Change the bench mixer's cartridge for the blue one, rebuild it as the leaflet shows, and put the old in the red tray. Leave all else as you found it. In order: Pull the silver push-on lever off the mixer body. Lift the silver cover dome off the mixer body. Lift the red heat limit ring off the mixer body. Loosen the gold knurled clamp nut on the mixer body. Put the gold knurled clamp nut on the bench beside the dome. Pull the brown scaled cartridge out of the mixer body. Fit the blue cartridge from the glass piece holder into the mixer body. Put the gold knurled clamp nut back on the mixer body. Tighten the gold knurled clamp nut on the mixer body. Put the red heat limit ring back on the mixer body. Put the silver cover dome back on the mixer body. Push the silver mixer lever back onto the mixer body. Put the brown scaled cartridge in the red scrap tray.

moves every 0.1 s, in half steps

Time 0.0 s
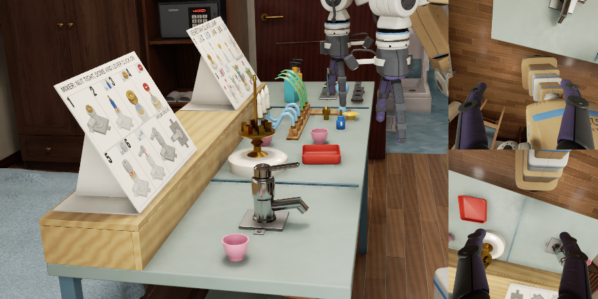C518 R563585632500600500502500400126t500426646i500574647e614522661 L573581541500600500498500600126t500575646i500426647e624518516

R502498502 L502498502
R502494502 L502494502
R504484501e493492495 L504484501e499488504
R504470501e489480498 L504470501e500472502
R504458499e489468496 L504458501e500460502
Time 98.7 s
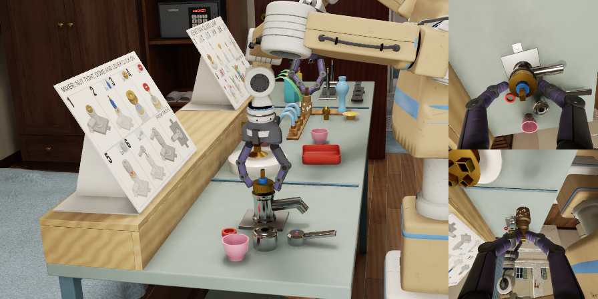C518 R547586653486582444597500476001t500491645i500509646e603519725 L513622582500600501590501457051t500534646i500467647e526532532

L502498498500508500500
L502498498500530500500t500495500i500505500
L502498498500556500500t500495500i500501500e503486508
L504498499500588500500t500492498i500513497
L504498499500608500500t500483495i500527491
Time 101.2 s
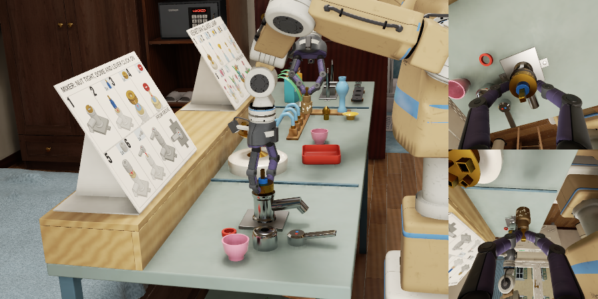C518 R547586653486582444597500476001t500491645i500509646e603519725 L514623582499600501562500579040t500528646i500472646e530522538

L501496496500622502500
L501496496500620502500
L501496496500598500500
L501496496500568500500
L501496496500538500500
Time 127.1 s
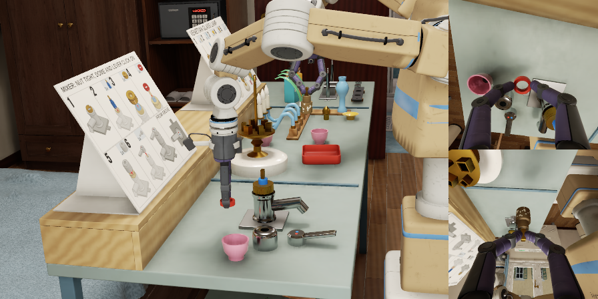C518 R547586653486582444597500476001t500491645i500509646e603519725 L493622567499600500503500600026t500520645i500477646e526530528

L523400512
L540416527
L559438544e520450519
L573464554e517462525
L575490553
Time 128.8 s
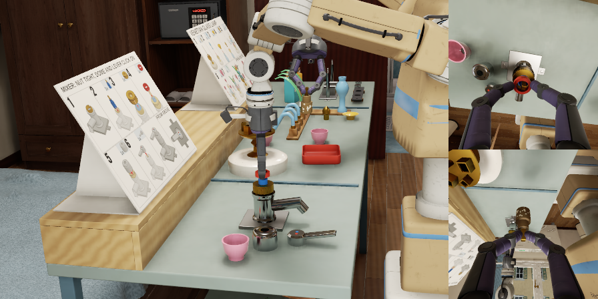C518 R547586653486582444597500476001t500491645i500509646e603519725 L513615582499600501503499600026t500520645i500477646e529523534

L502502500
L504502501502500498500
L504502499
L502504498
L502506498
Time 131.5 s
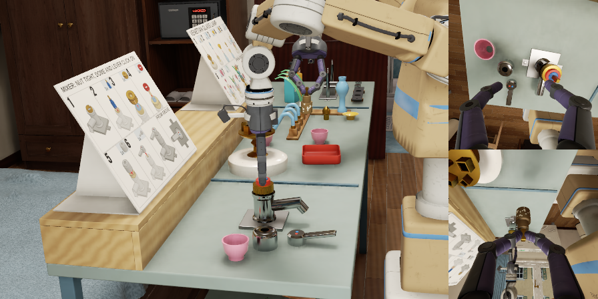C518 R547586653486582444597500476001t500491645i500509646e603519725 L512610562500600502503498600073t500545646i500456646e530520516

L500556411e502530443
L501572441e494542469
L502578469
L502562489
L501542496
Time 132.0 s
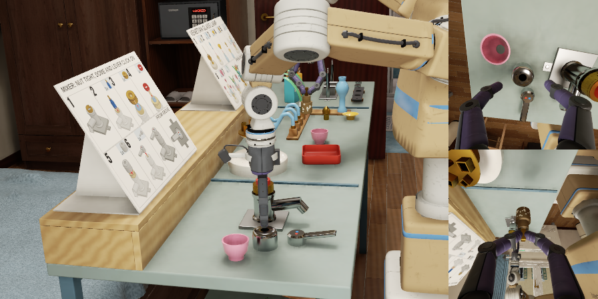C518 R547586653486582444597500476001t500491645i500509646e603519725 L512628551500600500504499600073t500545646i500455646e529529508

L502520498498502502500
hold
hold
hold
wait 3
L502498502
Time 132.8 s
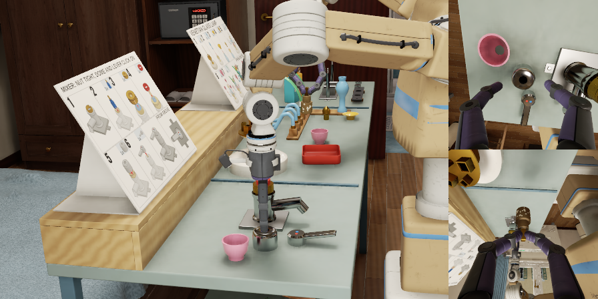C518 R547586653486582444597500476001t500491645i500509646e603519725 L512630551500600500505500600073t500545646i500455646e529531508

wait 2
L502496500
hold
L502500500t500495500i500505500
L502514498
L502528498t500495500i500505500
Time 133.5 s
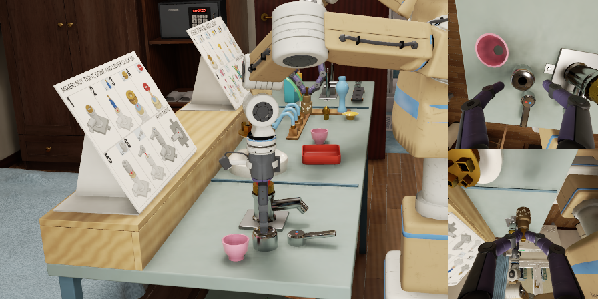C518 R547586653486582444597500476001t500491645i500509646e603519725 L512632552500600500505500600066t500541646i500459646e528532509

L501538496t500495500i500505500
L503538495t500495500i500505500
L504528497t500495500i500505500
L502516500t500495500i500505500
L502506500502500500500t500495500i500505500
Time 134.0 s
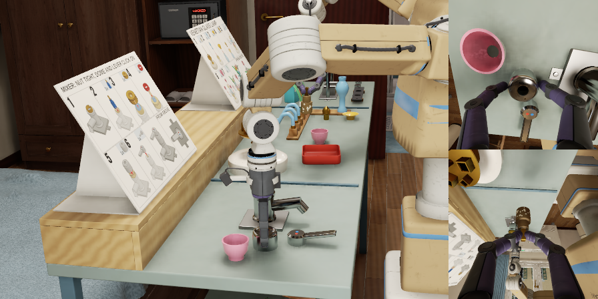C518 R547586653486582444597500476001t500491645i500509646e603519725 L512640551500600500505500600052t500534646i500465646e527537510

Lt500495500i500505500
Lt500495500i500505500
Lt500487497i500519496
Lt500474491i500538485
Lt500464484i500551473
L502494500
L502472500t500464484i500551473
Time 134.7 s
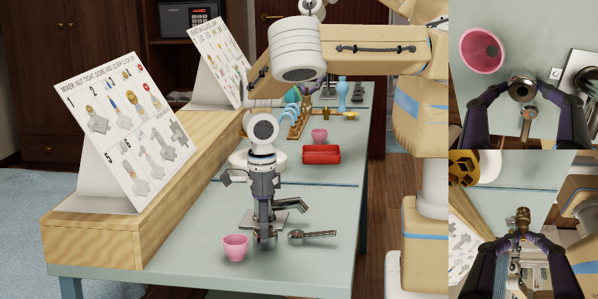C518 R547586653486582444597500476001t500491645i500509646e603519725 L512639551500600500505500600045t500530645i500468646e527538510

L502444500
L502418498
L502402500
L501392508e518432499
L503398518
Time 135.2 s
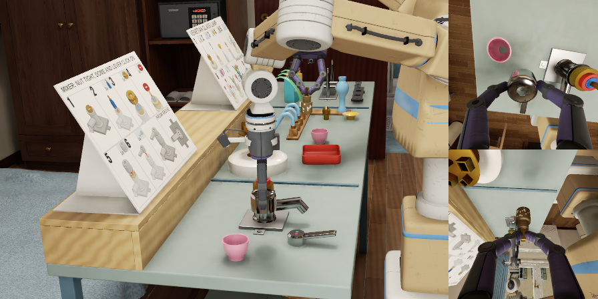C518 R547586653486582444597500476001t500491645i500509646e603519725 L512616552499600501505499600045t500530645i500468646e531525507

L506412544
L504428568
L506452586
L506470599
L508492598
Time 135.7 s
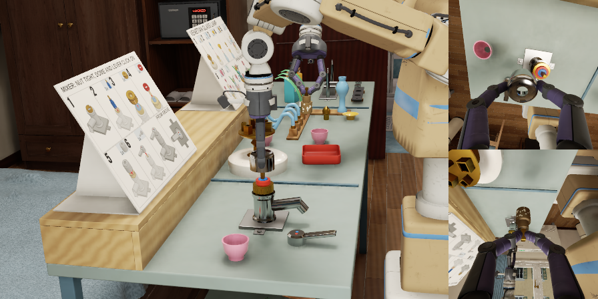C518 R547586653486582444597500476001t500491645i500509646e603519725 L513603573500600500505500600045t500530645i500468646e531516522

L508508586
L505532552
L504550520
L502550502
L501534496
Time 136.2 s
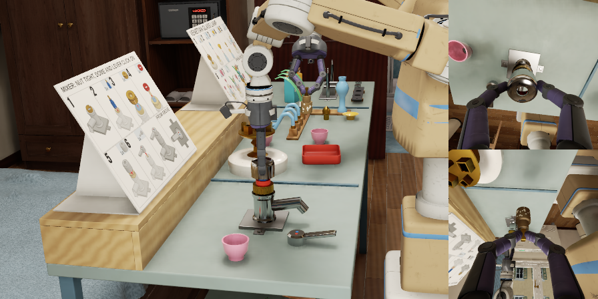C518 R547586653486582444597500476001t500491645i500509646e603519725 L513613583500600500505500600045t500530645i500468646e529522535

L501518496
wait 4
Rt500530480i500455463
hold
hold
hold
L501500496
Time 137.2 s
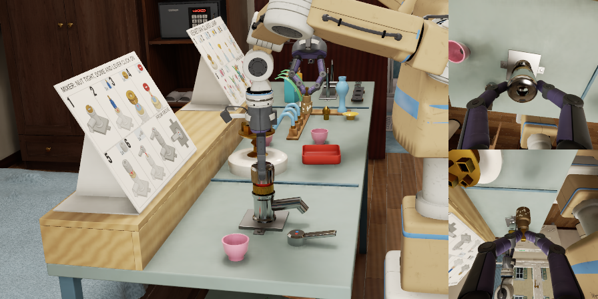C518 R547586653486582444597500476001t500491645i500509646e603519725 L513614582500600500505500600045t500530645i500468646e529523534

L501502496
L502504498502498500500
L502506498
L502508498
L504510497
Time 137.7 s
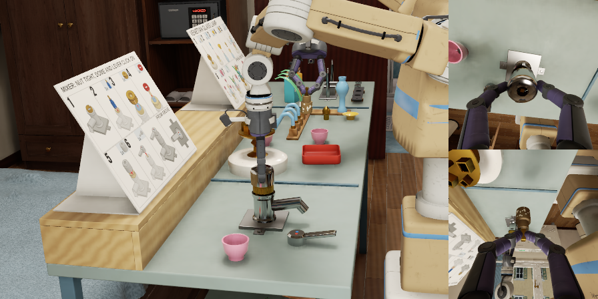C518 R547586653486582444597500476001t500491645i500509646e603519725 L513617582500600501504499600045t500530645i500468646e528525534

L504510497
L502508498
L502508498
L502508498
L502508498
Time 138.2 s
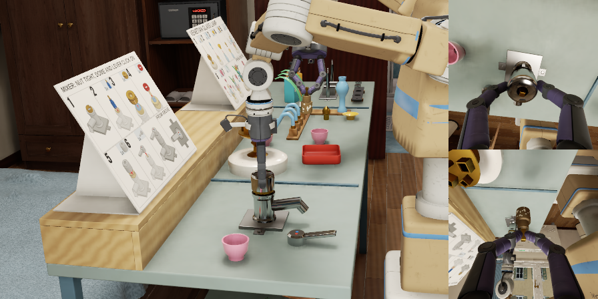C518 R547586653486582444597500476001t500491645i500509646e603519725 L513619582500600501504499600045t500530645i500468646e528527534

L502508498
L504508497
L504508497
L502506498
hold
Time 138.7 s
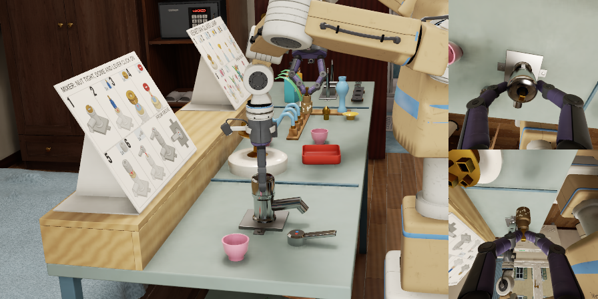C518 R547586653486582444597500476001t500491645i500509646e603519725 L513621583500600501504499600045t500529645i500468646e527528535

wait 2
L502504498
L502508498
L501510496
L501512496
hold
L501514496
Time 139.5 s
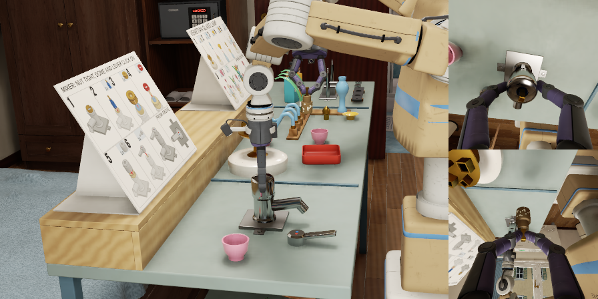C518 R547586653486582444597500476001t500491645i500509646e603519725 L513622583500600501504499600045t500529645i500468646e527528535

hold
L503516495
L501514496
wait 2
L501508496
L501502496
